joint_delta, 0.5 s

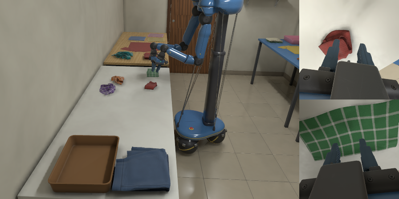R joints -15 13 87 0 -100 17, 502 -100 62, 0 0 -100, -3 -100 0, 42. L joints -4 -2 116 -1 -94 -57, 487 192 133, 34 -1 -94, -82 -49 -30, 40. Torso joints 747. Base. Camera 515 2390 950, 1 -89 -45, -100 -2 2

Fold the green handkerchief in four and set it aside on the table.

R500501481500519495500 L499501499498501506500 B500500500
